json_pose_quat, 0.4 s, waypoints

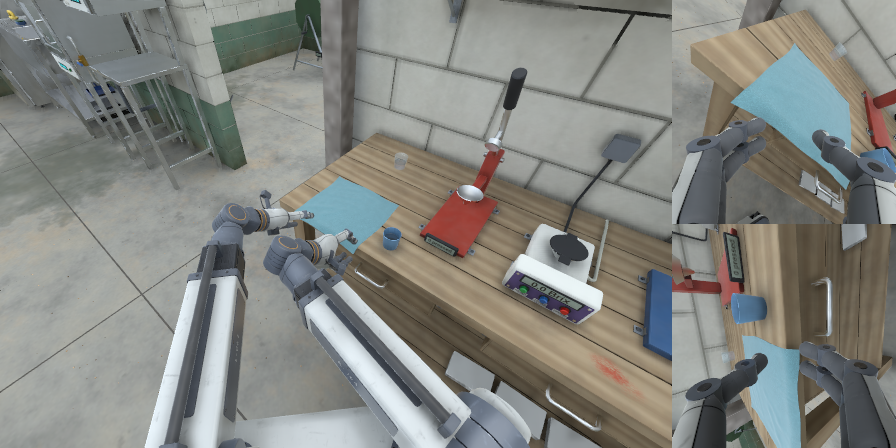R 526 -92 37, 47 -66 -59, -40 43 -81, 34, tips 0 -27 146, 12 25 147, -12 25 147. L 656 44 42, 55 -61 -57, -30 -78 54, 51, tips 0 40 146, 12 -28 147, -12 -27 147. Camera 41 -8 654, 69 -7 -72, -10 -100 0
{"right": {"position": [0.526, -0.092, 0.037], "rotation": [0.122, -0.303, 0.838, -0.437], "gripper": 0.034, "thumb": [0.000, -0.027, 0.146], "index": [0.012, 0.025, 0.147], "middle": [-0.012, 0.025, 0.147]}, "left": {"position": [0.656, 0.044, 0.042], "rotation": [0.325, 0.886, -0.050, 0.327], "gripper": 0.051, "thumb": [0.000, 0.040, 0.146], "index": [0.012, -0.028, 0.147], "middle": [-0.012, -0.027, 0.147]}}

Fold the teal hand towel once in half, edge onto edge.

{"right": {"position": [0.524, -0.077, 0.017], "rotation": [0.158, -0.296, 0.785, -0.521], "thumb": [0.000, -0.026, 0.145]}, "left": {"position": [0.661, 0.065, 0.026], "rotation": [0.431, 0.831, 0.083, 0.342], "gripper": 0.026, "thumb": [0.000, 0.025, 0.145], "index": [0.012, -0.021, 0.146], "middle": [-0.012, -0.021, 0.146]}}
